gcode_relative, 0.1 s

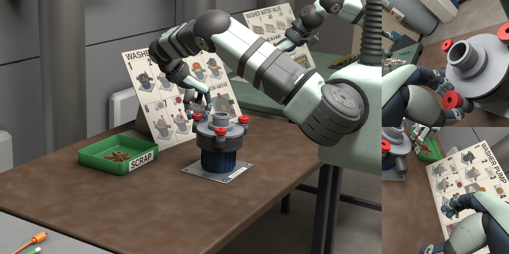R 406 -263 203, -3 2 -100, 87 49 -2, 60, tips 13 3 105, 20 76 106, 5 76 105, -9 34 55. L 501 10 139, -1 0 -100, 56 83 0, 27, tips 12 -19 105, 21 -59 105, 5 -59 106, -9 -35 49. Base. Camera -331 1405 643, 49 -81 -32, -85 -53 3

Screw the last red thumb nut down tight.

T2 G91 G1 X0.4 Y0.0 Z-0.3 A0.1 B0.0 C12.6 S36.1
T2 M100 (middle) 0.0 1.2 0.0
T2 M100 (ring) 0.0 1.0 2.0
